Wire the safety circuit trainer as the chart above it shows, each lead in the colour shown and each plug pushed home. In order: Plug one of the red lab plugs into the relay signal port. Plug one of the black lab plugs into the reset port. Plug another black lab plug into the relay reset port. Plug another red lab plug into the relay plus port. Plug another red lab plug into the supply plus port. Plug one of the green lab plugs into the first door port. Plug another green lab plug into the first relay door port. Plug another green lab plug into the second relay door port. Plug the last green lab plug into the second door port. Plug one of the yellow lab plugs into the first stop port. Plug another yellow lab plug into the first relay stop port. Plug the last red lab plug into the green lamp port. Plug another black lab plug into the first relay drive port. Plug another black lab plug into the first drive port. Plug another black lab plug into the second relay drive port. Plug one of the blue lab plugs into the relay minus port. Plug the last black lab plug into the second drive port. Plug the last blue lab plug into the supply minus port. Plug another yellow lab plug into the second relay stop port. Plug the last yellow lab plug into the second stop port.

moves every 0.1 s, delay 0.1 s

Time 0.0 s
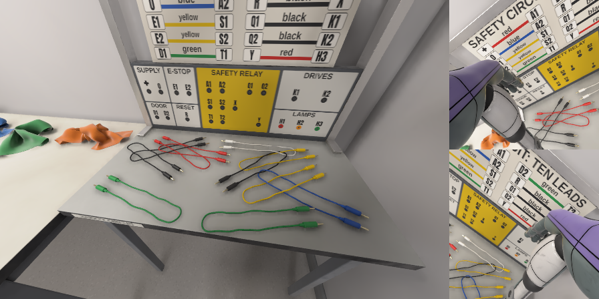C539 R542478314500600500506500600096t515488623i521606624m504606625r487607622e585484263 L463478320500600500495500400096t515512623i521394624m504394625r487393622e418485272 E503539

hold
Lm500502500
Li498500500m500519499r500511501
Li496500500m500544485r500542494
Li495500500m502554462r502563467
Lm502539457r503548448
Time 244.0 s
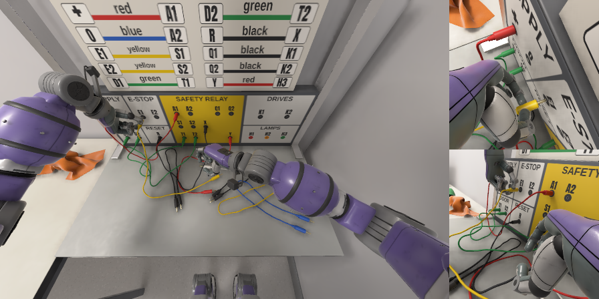C552 R481614315445583502447463576011t517529607i517565607m507543574r490540566e586589260 L425597348569565533570429493000t519465606i520443608m506455563r490457556e395570260 E500552

Lt502490495i501511493
Lt502487493i501513491
Lt503485492i502515490
L501499501t503482490i502517488
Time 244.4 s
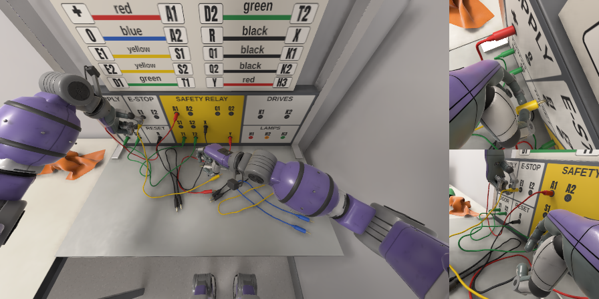C552 R481614315445583502447463576011t517529607i517565607m507543574r490540566e586589260 L425597348569565533570429493000t519464606i520443608m506455563r490457556e395570260 E500552

L501497501501500500500t504480488i503519486
L501496502502500500500i504518487
L500497503t503483490i504516489
L500498504t502481488i504518487
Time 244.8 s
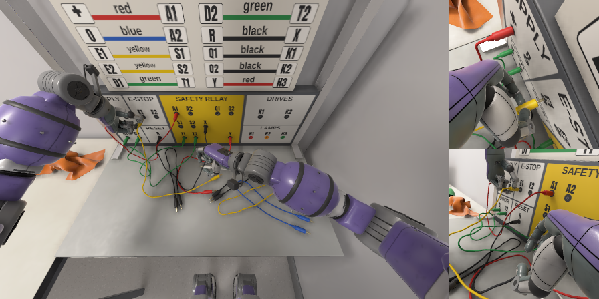C552 R481614315445583502447463576011t517529607i517565607m507543574r490540566e586589261 L425596349569564534570429492000t520464606i518443608m506455563r490457556e395570260 E500552

L500498505
L500499506
L500499506
L500499507
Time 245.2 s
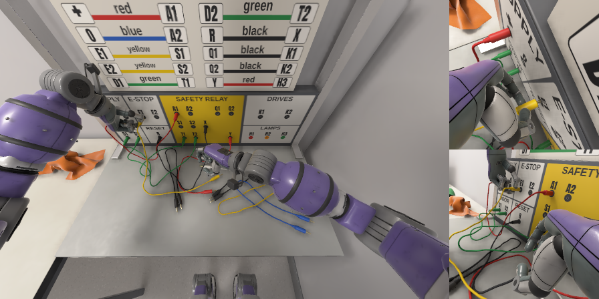C552 R481614315445583502447463576011t517529607i517565607m507543574r490540566e586589261 L425596350569564534570429492000t519464606i518443608m506455563r490457556e396570261 E500552

L500499508
L500498509
L500498509
L501499509
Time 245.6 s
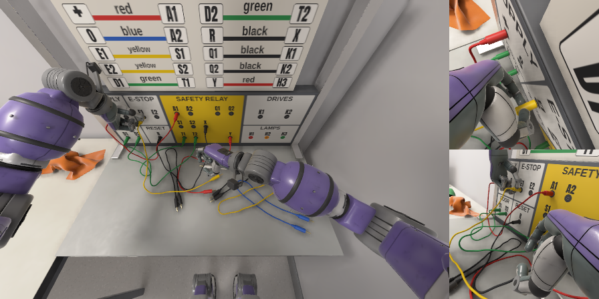C552 R481614315445583502447463576011t517529607i517565607m507543574r490540566e586589261 L425596352569564534570429492000t518464606i518443608m506455563r490457556e397570263 E500552

hold
hold
hold
R500501501 L500499502t503486492i503514491
R501500500 L500499497500500500500t501496498i501505498
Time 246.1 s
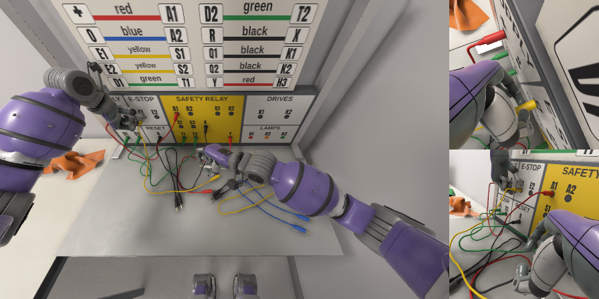C552 R481614316445583502447463576011t517529607i517565607m507543574r490540566e586589261 L425596353568564534570429492000t518464606i518443608m506455563r490457556e397570263 E500552

R502499500498501499500 L499495488t500501500i500499500
R503498500495504497500 L499491478t499502500
R504495499490508494500 L505493469500501501500t499503500i500499499
R506492499484512492500 L513497467501503503500i500499499
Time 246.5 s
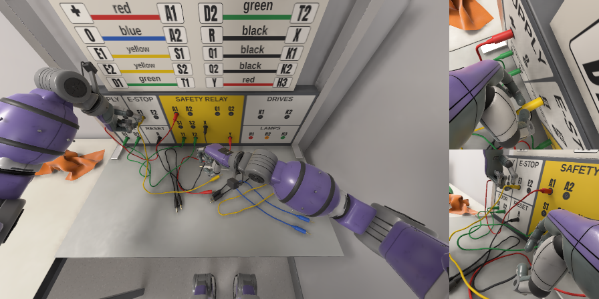C552 R482613315448585500449469580011t517529607i517565607m507543574r490540566e585590261 L425593346568564535571430492002t518465606i518441609m506455563r490457556e393570256 E500552

R509490500479516490500 L521503469502505507500t500507502i499493500m500501505r500502504
R511489501477518490500e485495521 L526508472502507510500t500505501i499493500m500502507r500501505
R512488501475519491500e485492523 L531513473503509511500t500503500m500501507r500501505e498503491
R513487500474518493500 L534515475504510512500i500499500m500500506r500501505e501505495
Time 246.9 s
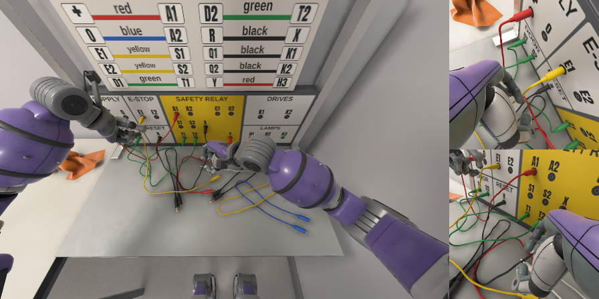C552 R486609314456589486465498594011t517529607i517565607m507543574r490540566e580589266 L433595334564570532576437486010t518471607i518435608m506457567r490458559e391570251 E500552

R514485500473518495500 L537516476506510513500r500501504
R514485501473518496500 L540519477506510513500m500500503r500501504
R515485501473518498500 L542520480507510512500
R515486500473518500500 L542521482507510511500
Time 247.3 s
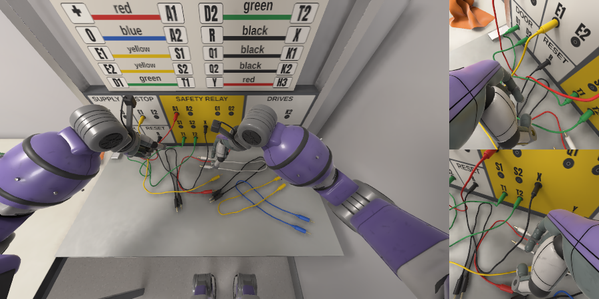C552 R491603314456582464493537593011t517529607i517565607m507543574r490540566e575586273 L449602323554579529584455469011t518472607i518434608m506457573r490459565e394575250 E500552

R515486500473519502500e500491509 L542523481508511511500
R514486500473519504500e512484510 L540523483508510511500
R514486500473519506500e518483507 L538523484509510511500
R513488500474519508500e520487501 L535522486510510511500
